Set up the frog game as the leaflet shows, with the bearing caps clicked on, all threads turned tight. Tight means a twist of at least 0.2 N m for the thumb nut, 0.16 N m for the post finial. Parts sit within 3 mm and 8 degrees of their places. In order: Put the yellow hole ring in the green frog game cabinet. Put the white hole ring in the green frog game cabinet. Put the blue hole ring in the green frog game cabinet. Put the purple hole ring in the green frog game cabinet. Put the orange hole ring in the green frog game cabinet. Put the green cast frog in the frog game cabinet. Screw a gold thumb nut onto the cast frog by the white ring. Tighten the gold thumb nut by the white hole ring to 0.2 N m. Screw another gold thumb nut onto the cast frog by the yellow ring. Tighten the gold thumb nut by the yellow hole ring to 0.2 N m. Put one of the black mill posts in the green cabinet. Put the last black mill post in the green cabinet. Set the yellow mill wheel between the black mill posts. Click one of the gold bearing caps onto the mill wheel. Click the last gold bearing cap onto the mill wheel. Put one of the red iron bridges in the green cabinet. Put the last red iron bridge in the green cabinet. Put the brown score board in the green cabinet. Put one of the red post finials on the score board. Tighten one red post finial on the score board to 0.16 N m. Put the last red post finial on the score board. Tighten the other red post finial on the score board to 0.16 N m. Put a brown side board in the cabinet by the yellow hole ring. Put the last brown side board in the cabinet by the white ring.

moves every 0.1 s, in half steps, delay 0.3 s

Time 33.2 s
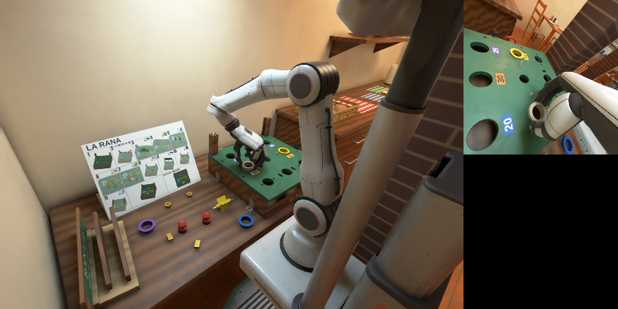C531 R527644471502600498599498489050t522529676i534599678m509600678r486560580l469559572e551535399

hold
R502498501t502520496i498490498m499490497
R502496501t501507499i499497499m500497499
Rt500499500i500501500m500501500
R501496498t500499500
R501494498t500499500i500502500m500502500
R501490498t500498500i500502500m500502500
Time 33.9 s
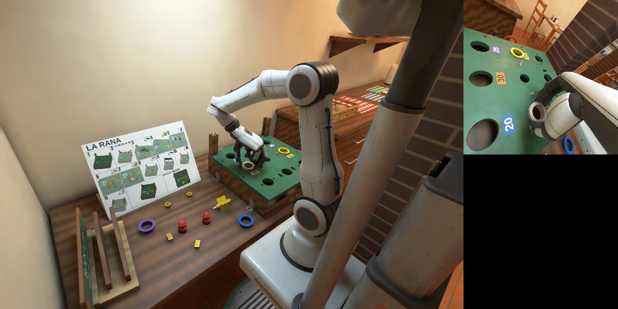C531 R527644471501600498599498489050t522528676i534599678m509600678r486560580l469559572e551535399

R501480496t500495500i500507500m500507500r500499502l500499502
R502472488t500490500i500512500m500511500r500496504
R499472468t500493500r500498508l500499506
R499480443t500497500r500499506l502496506
R497492420i499502500r500500505l501498507
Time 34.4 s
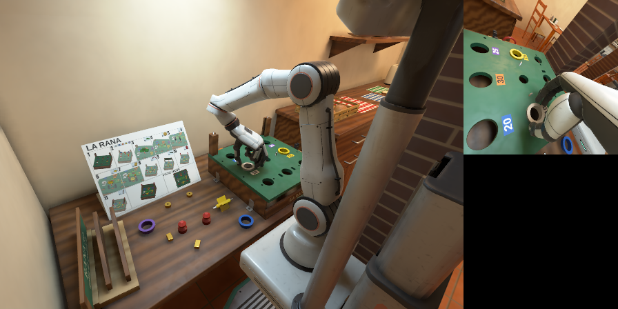C531 R527642470501600498599498489058t521525677i534603678m509605678r486560580l469559572e552535398

R496504403500500500500r500500503l500500504
R494508396r500500503l500501504
R495508394r500500503
R495510392499500502500r500500503
R497510394r500500503l501499502
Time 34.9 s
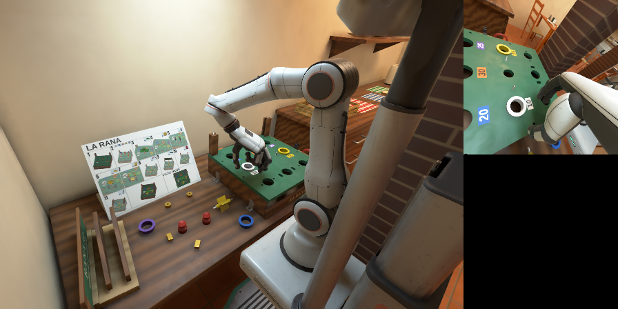C531 R526638453501600499599499489074t521518677i534614678m509614678r486557589l469556581e559532387

R496514398
R495522406
R495538427498502501500
R496552451
R499560475
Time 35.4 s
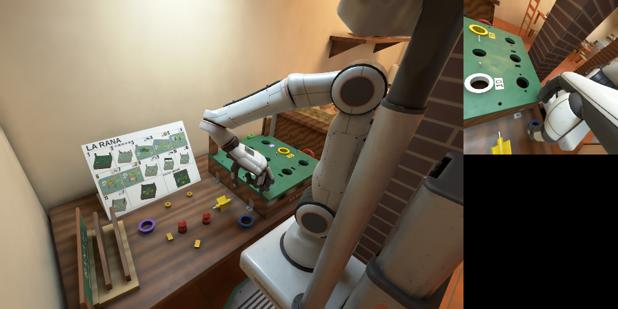C531 R524641424501600501599499490074t521518677i533614678m509614678r486557593l470555585e569530376

R500562492
R501556498
R502546501
R502528501
R500512500
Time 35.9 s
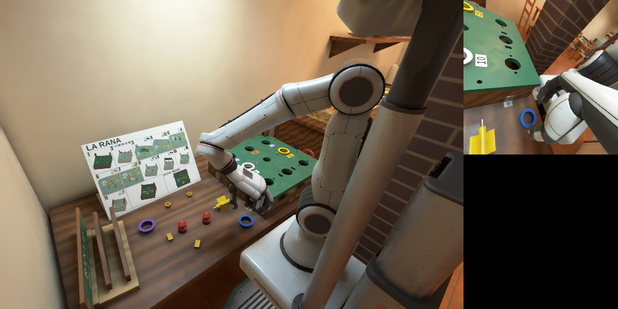C531 R523656413501600501599499489074t521518677i533614678m509614678r486557594l470555585e565531378

hold
hold
hold
R502504501
R502510501
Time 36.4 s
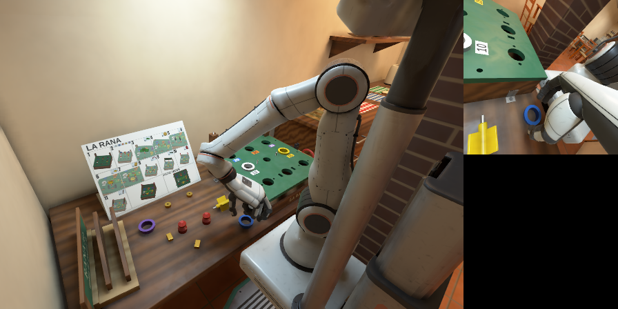C531 R523663412501600500599499489074t521518677i533614678m509614678r486557594l470555585e560531380

R501518502
R501526502
R502528501
R500522500
R500512500
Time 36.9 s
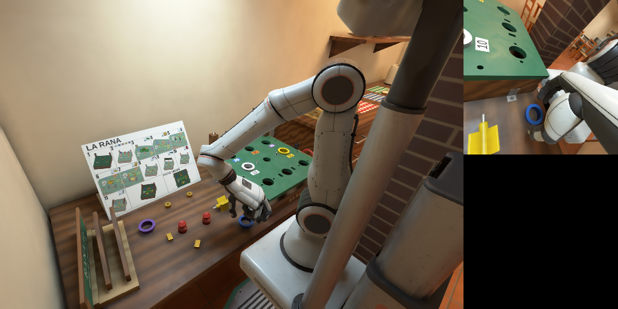C531 R523666413501600500599499489074t521518677i533614678m509614678r486557594l470555585e559531381

R502504501
hold
hold
hold
Rt500505500i500495500m500495500
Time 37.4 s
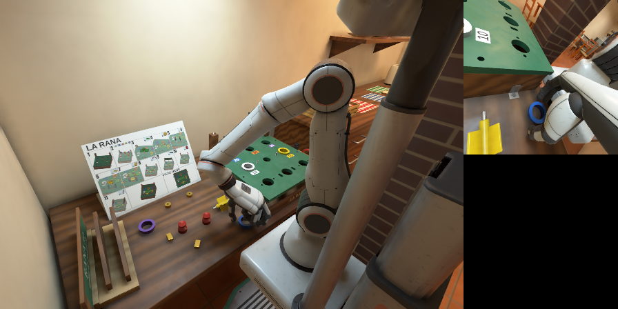C531 R523670413501600500599499489074t521518677i533614678m509614678r486557594l470555585e555532383

hold
Rt500505500i500495500m500494500
Rt500504500i500495500m500494500
Rt500504500i500495500m500494500
Rt500504500i500495500m500494500
Rt500504500i500495500m500494500
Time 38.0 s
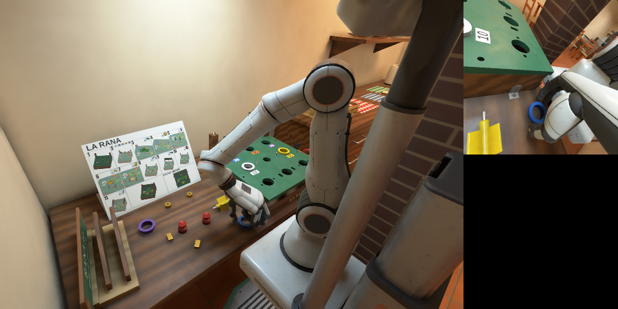C531 R523670413501600500599499489064t522523677i533609678m509608678r486557594l470555585e555532383

Rt500504500i500495500m500494500
Rt500499500i500495500m500500499
Ri500494500m500501499
Rt500510498i500496499m500495498r499500499l500500498
Rt501521496i499493498m500489497r499500496l500500496
